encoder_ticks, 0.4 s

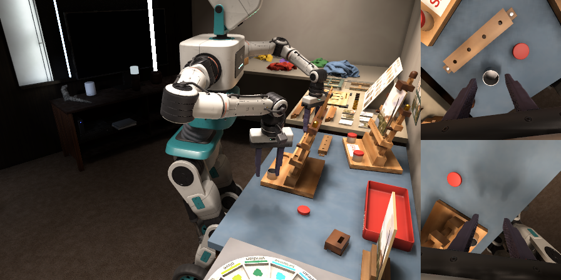R joints 106 85 -118 132 90 -74 -61, 305 -305 120, -2 16 -99, -96 -27 -3, 54. L joints 89 50 -108 98 87 -72 6, 466 265 64, -1 0 -100, -67 -74 0, 62. Torso joints 353. Base. Camera 353 -1219 669, -24 87 -43, 97 26 -1
3258,3020,702,3550,3076,1203,1359,54,3064,2613,822,3162,3039,1226,2122,62,353,0,0,2048

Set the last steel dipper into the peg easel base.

3274,3103,752,3544,3023,1071,1265,54,3062,2614,821,3164,3034,1230,2122,62,353,0,0,2048
